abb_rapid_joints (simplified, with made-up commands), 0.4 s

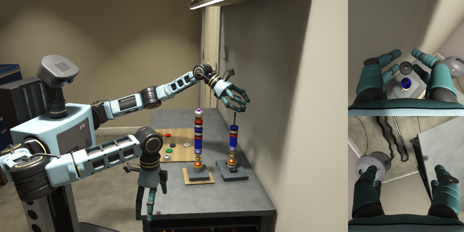R joints 108 36 -96 82 -76 96 136, 530 -173 108, 0 0 -100, 0 100 0, 112, tips 19 -66 131, 19 66 131, -19 66 131, -19 -66 131. L joints 103 24 -59 40 -105 62 -97, 767 226 327, 81 -30 -50, -35 -94 -1, 20, tips 19 19 130, 19 -17 130, -19 -22 131, -19 22 131. Torso joints 491. Base. Camera 810 -774 658, -30 88 -36, 95 31 -2
T_ROB_R: MoveAbsJ [108.1,35.6,-96.3,81.9,-76.1,96.2,136.3], v10, fine, tool0;
T_ROB_R: g_MoveTo 111.7;
T_ROB_R: Set_thumb [18.6,-65.8,131.2];
T_ROB_R: Set_index [18.6,65.7,131.2];
T_ROB_R: Set_middle [-18.6,65.7,131.2];
T_ROB_R: Set_ring [-18.6,-65.7,131.2];
T_ROB_L: MoveAbsJ [102.7,24.1,-59.4,40.1,-104.6,61.8,-97.1], v10, fine, tool0;
T_ROB_L: g_MoveTo 19.9;
T_ROB_L: Set_thumb [18.6,18.7,130.0];
T_ROB_L: Set_index [18.6,-17.4,129.5];
T_ROB_L: Set_middle [-18.6,-22.2,131.1];
T_ROB_L: Set_ring [-18.6,22.3,131.1];
Set_torso [490.6];
Set_base [0.0,0.0,0.0];

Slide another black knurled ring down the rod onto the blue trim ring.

T_ROB_L: MoveAbsJ [100.9,28.6,-59.3,48.2,-104.9,62.2,-93.3], v100, fine, tool0;
T_ROB_L: g_MoveTo 20.5;
T_ROB_L: Set_index [18.6,-17.8,130.1];
T_ROB_L: Set_middle [-18.6,-17.8,129.9];
T_ROB_L: Set_ring [-18.6,17.5,129.9];
Set_base [-0.1,0.1,0.0];
